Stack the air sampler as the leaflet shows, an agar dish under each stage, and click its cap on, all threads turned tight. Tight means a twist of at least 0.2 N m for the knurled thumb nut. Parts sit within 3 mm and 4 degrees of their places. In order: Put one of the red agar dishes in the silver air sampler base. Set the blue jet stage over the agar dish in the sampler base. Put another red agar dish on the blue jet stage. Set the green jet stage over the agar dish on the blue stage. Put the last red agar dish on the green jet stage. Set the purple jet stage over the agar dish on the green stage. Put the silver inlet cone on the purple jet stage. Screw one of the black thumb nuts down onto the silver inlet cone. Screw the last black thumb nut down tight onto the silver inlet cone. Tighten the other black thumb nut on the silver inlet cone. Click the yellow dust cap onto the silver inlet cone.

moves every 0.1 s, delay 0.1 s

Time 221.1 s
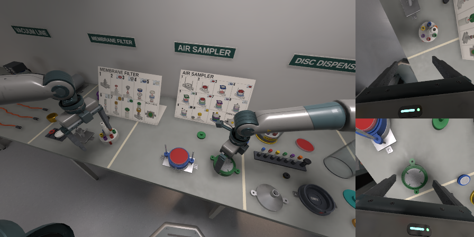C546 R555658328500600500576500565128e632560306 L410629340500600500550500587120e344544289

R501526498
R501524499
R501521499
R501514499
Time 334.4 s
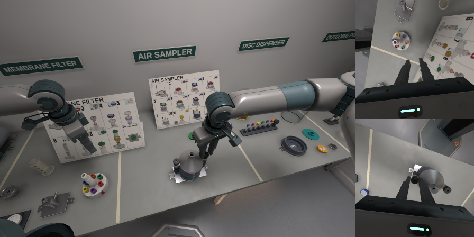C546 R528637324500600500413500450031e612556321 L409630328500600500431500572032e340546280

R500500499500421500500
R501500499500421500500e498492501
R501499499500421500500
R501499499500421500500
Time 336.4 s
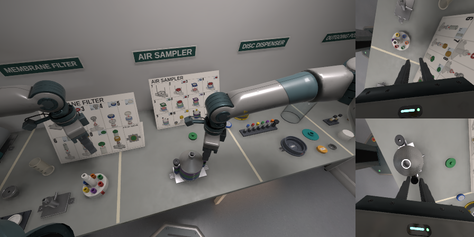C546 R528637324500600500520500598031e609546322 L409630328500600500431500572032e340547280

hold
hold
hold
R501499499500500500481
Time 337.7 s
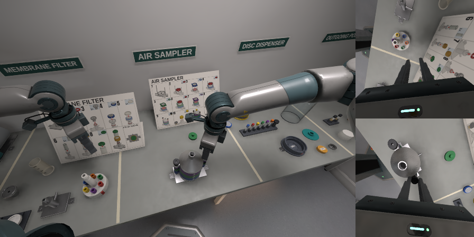C546 R528637324500600499549500587025e610547322 L409630328500600499431500572032e340547280

R501499499500579500500 Le500498501
R501499500500579500500
R501499500500579500500
R501499500500579500500
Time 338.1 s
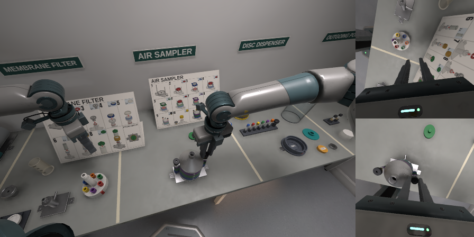C546 R528637324500600500597500524025e610548322 L409629328500600500431500572032e340546280

R501499500500579500500e500506500
R501499500500579500500
R501499500500579500500
R501499500500580500500
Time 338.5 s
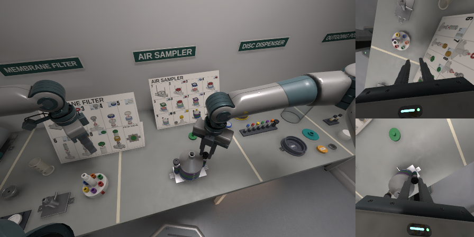C546 R528637324500600500583500445025e611551321 L409630328500600500431500572032e340546280

R501499499500580500500e499506500
R501499499500579500500
R501499499500579500500
R501499499499579500500
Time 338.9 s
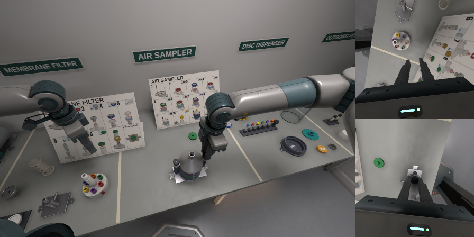C546 R528637324500600500514500401025e611553321 L409630328500600500431500572032e340546280

R501499499499579500500e501506500
R501499499500579500500
R501499499500579500500
R501499499500579500500
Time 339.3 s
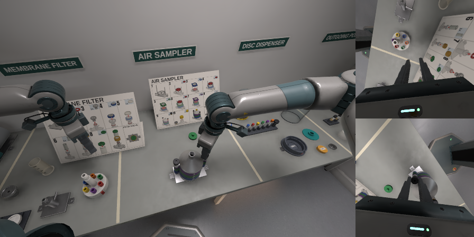C546 R528637324500600500437500423025e611555321 L409630328500600500431500572032e340546280

R501499499500579500500e502509499
R501499499500579500500
R501499499500580500500e501506500
R501499499500580500500 Le500502501
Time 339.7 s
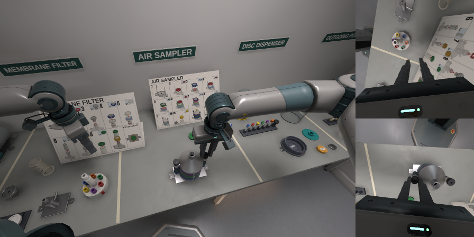C546 R528638324500600500400500495025e612558321 L409630328500600500431500572032e340546280

R501498499500579500500
R501498499500579500500
R501498499500575500500
R501498499500556500500
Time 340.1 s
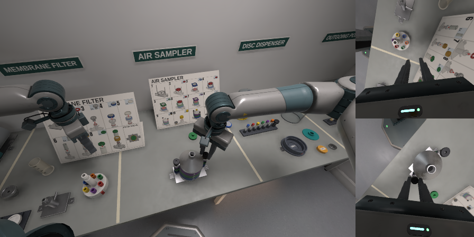C546 R528637324500600500429500571025e612560321 L409630328500600500431500572032e340547280

R501498499500534500500
hold
hold
hold
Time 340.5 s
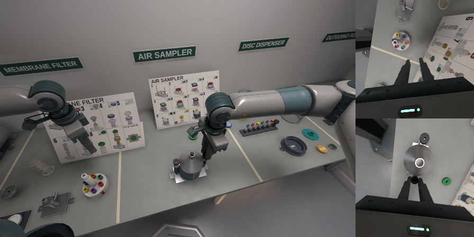C546 R528637324500600500470500596025e612562320 L409630328500600500431500572032e340547280

hold
R501498499500500500510
R501498499500500500506
hold
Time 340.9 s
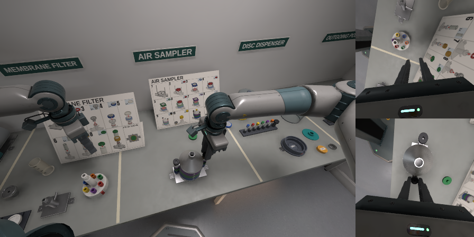C546 R528637324500600500472500596026e612562320 L409630328500600500431500572032e340547280

hold
R501500499500496500500
R501500499500477500500
R500500499500454500500e500495501
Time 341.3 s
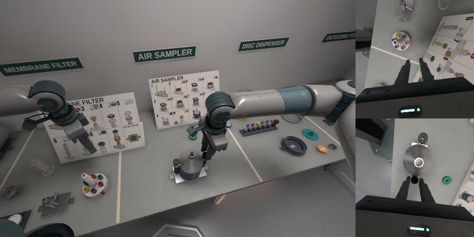C546 R528637324500600500471500596031e612562320 L409630328500600500431500572032e340547280

R500499499500436500500
R500499499500426500500e498490502
R500499499500423500500
R501499499500421501500
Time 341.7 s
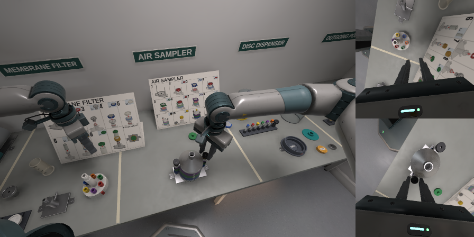C546 R528637324500600500426501567031e612560321 L409630328500600500431500572032e340547280

R501499499500421501500e501490500
R501499499500421501500
R501499499501421501500
R501499499501421500500
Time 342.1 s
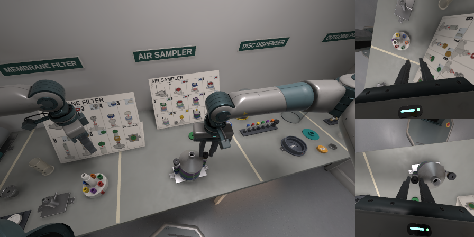C546 R528637324500600500400500490031e612557321 L409630328500600500431500572032e340547280

R501499499501421500500e499492501
R501499499500421500500
R501500498500421500500
R501500498500421500500e497491501
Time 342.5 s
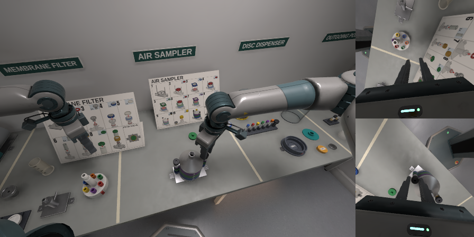C546 R528637324500600500441500420031e612555321 L409630328500600500431500572032e340547280

R501499499500421500500
R501499499500421500500
R501499499500421500500
R501499499500421500500e497492501
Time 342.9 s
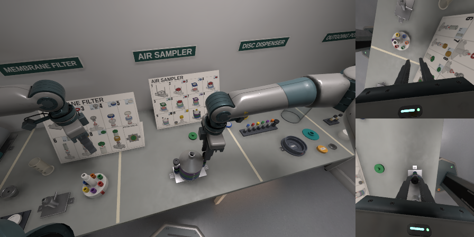C546 R528637324500600500520500402031e611552321 L409630328500600500431500572032e340547280

R501499499500421500500
R501499499500421500500
R500500498500421500500
R501500498500421500500e497494501
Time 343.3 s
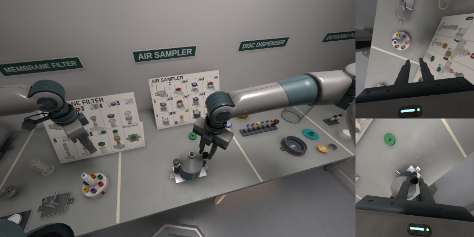C546 R528637324500600500586500449031e611550321 L409630328500600500431500572032e340547280

R501499499500421500500
R501499499500421500500
R500499499500421500500
R500499499500421500500e498493501
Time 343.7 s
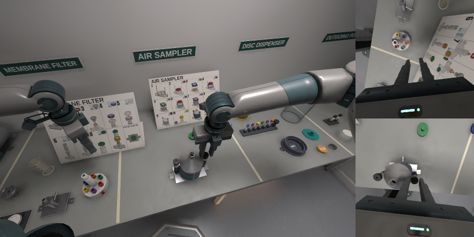C546 R528637324500600500596500529031e610548322 L409630328500600500431500572032e340547280

R501499499500421500500
R501499499500425500500
R501499499500444500500
hold
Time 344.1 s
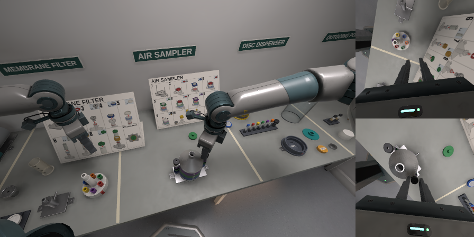C546 R528637324500600500544500590031e610546322 L409630328500600500431500572032e340546280

hold
hold
hold
hold
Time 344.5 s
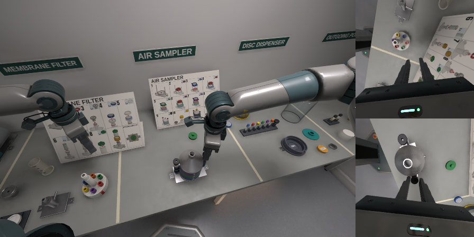C546 R528636324500600499516500599031e609546322 L409629328500600500431500572032e340546280

R501499499501500500481
hold
hold
hold
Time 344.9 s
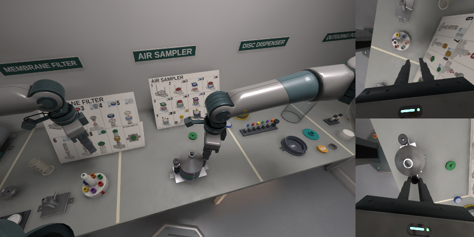C546 R528636324500600500516500599025e609546322 L409629328500600500431500572032e340546280

R501500499500504500500
R501500499500523500500e501499500
R501500499500545500500
R501500499500564500500
R501500499500573500500
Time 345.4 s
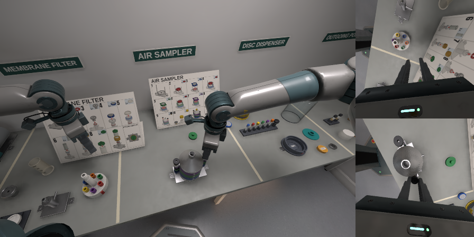C546 R528636324500600500533500594025e609546322 L409629328500600500431500572032e340546280

R501500499500577500500e501506500
R501499499500578500500
R501499499500579500500
R501499499500579500500e500505500
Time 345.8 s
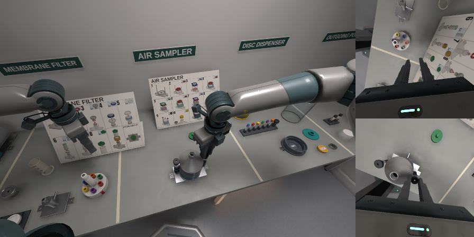C546 R528636324500600500585500553025e610548322 L409629328500600500431500572032e340546280

R501499499500579500500
R501499499500579500500
R501499499500579500500
R501499499500579500500e502507499
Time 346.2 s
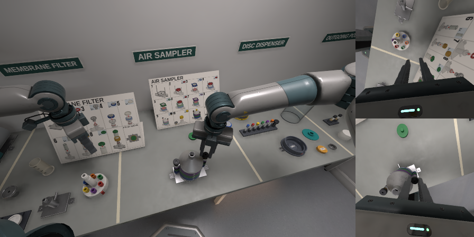C546 R528637324500600500593500463025e611550321 L409630328500600500431500572032e340547280

R501499499500579500500 Le500500501
R501499499500579500500
R501499499500579500500
R501499499500579500500
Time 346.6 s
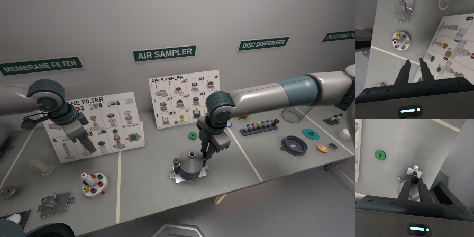C546 R528637324500600500535500406025e611551321 L409629328500600500431500572032e340546280

R501499499500579500500e502508499
R501499499500579500500
R501499500500579500500
R501499500500579500500e501506500
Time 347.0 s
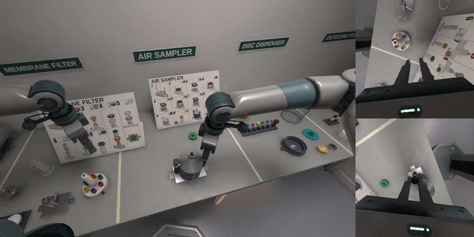C546 R528637324500600500454500411025e611554321 L409630328500600500431500572032e340546280

R501499500500579500500 Le501498502
R501499500500579500500
R501499500501579500500
R501499500501579500500
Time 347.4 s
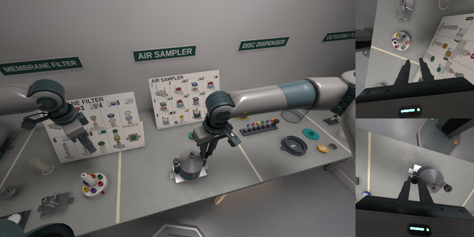C546 R528637324500600500403500474025e612556321 L409629328500600500431500572032e340546280

R501499500501579500500
R501499500500579500500e501509499
R501499500500580500500
R501499500500576500500
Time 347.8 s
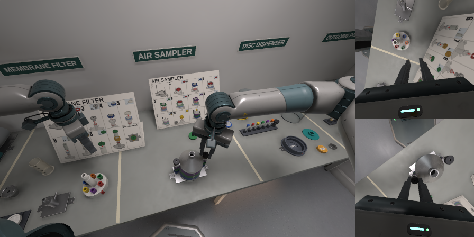C546 R528637324500600500416500554025e612560321 L409630328500600500431500572032e340546280

R501499500500556500500
R501499499500533500500
hold
hold
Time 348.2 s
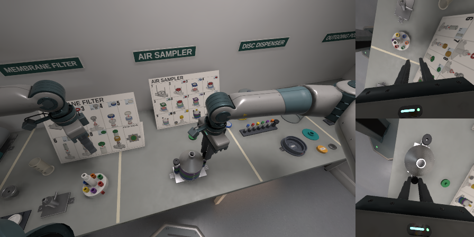C546 R528637324500600500467500594025e612562320 L409630328500600500431500572032e340546280

hold
hold
R501499499500500500510
R501499499500500500507
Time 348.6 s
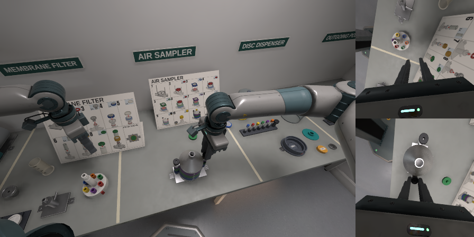C546 R528637324500600500471500596025e612562320 L409630328500600500431500572032e340546280

R501499499
R501499499
R501499499500497500500
R501499499500479500500e498496501
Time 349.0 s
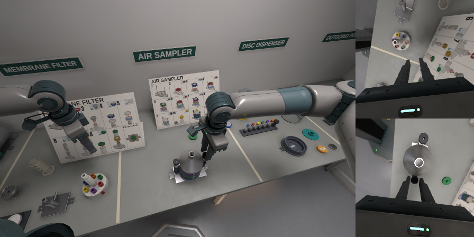C546 R528637324500600500471500596032e612562320 L409630328500600500431500572032e340546280

R501499499501459500500
R501499499501441500500
R500499499500433500500e497491502
R500499499500430500500
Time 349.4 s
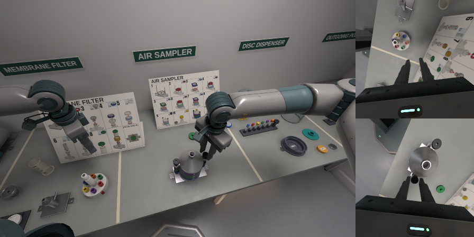C546 R528637324500600500435500576032e612561320 L409630328500600500431500572032e340546280

R501499499500429500500
R501500499500428500500e499492501
R501500498500428500500
R501499499500428500500
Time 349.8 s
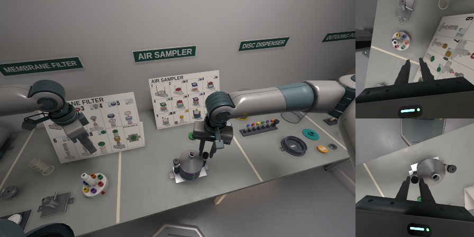C546 R528637324500600500401500511032e612558321 L409630328500600500431500572032e340546280

R501499499500428500500e499492501
R501499499500428501500
R501499499500428501500
R501499499500428501500e499492500
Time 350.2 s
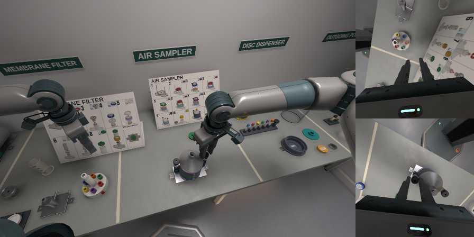C546 R528636324500600500420500440032e611555321 L409629328500600500431500572032e340546280

R501499499500428500500
R501499499500428500500
R500499499500428500500
R500499499500427500500e500492501
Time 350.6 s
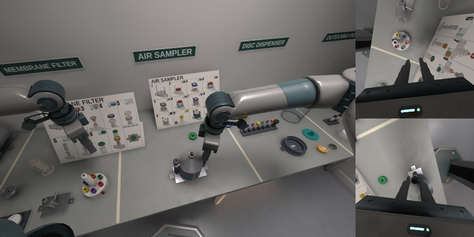C546 R528637324500600500484500401032e611554321 L409630328500600500431500572032e340546280

R501500498500427500500
R501500498500428500500
R501500498500431500500
R501499499500449500500
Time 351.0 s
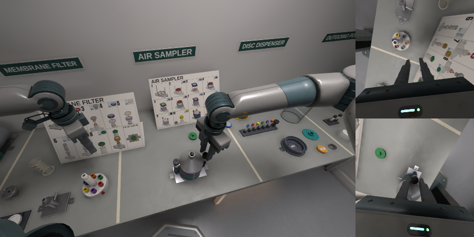C546 R528637324500600500557500418032e611552321 L409630328500600500431500572032e340546280

hold
R501499499500487500500
hold
hold
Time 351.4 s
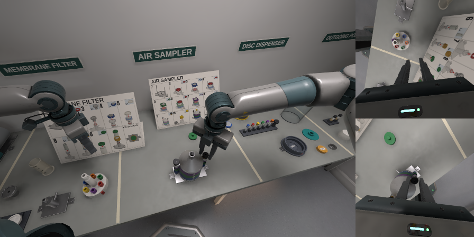C546 R528637324500600500581499442032e611551321 L409630328500600500431500572032e340546280

hold
R500499499500500501481
hold
hold
